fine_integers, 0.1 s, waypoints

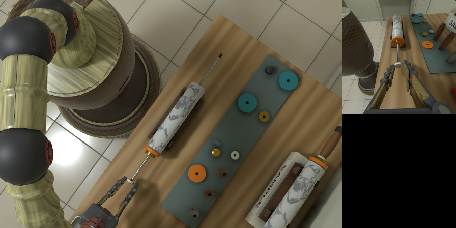R 409 -260 70, 3 75 -66, 100 -3 0, 26. Base. Camera 467 -99 1352, -6 7 -100, 83 56 -1
40892,-26042,6965,-17500,-16937,-7950,2604,0,0,0

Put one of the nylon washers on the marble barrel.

40879,-25217,6987,-17468,-16902,-7996,2060,-3,-54,2
